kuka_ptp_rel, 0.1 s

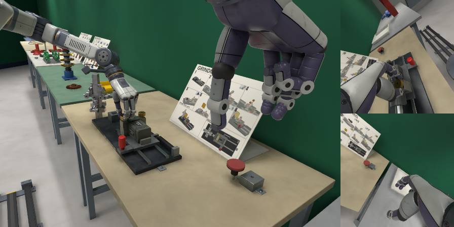R joints -17 117 18 120 91 -45 36, 500 -328 367, 0 0 -100, 98 17 0, 71, tips 15 4 124, 23 90 126, 6 90 125, -10 41 66, -22 39 59. L joints 46 75 -70 113 92 -41 -35, 438 273 119, 0 0 -100, -48 88 0, 21, tips 15 -29 124, 24 -64 125, 6 -65 125, -10 -41 57, -22 -41 52. Torso joints 779. Base. Camera 328 -535 466, 32 87 -38, 94 -33 4

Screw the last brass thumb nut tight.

R: GRIP(71.0)
L: PTP_REL {A1 0.94, A2 -2.65, A3 0.84, A4 -3.68, A5 4.46, A6 -7.39, A7 -11.68}
L: GRIP(5.5)
L: SET_ring({ring_x -0.9, ring_y -1.1, ring_z -0.3})
